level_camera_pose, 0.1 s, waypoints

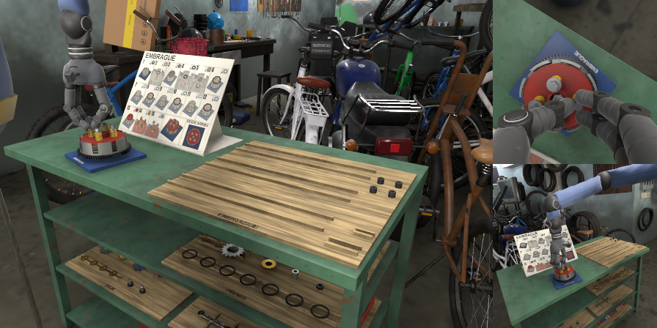R -437 295 1054, -1 100 0, -99 -1 14, 0, tips 0 -11 175, 15 10 175, -15 12 176. Base. Camera 403, 0 37 93, 100 0 0
R391574513499600500401499514000t500500500i500500500m500500500 B500500500

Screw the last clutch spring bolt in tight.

R391576513500600501444499583000t500502500i500495499m500494501
